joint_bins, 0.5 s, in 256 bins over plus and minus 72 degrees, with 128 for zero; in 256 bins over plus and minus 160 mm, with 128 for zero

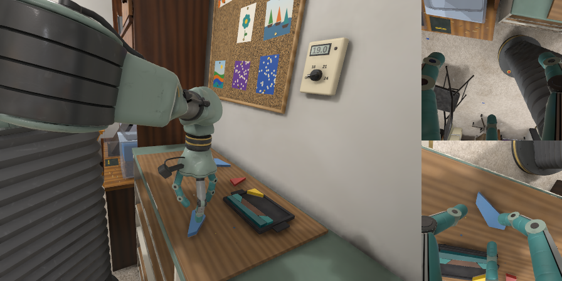R joints 86 126 -99 132 -125 94 118, 127 -529 77, 0 0 -100, 77 64 0, 60, tips 0 -49 147, 17 10 146, -40 23 147. L joints 109 40 -83 113 -114 128 -60, 417 175 296, 0 0 -100, 0 -100 0, 142, tips 0 82 147, 71 -41 147, -71 -41 147. Torso joints 398. Base. Camera -256 -720 374, 88 37 -29, 41 -91 8

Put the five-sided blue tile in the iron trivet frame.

131 126 114 126 123 118 134 115 128 128 128 128 128 128 126 129 127 128 128 128 128 128 128 128 255 128 128 128 128 128 128 128 128 128 128 128 128 128
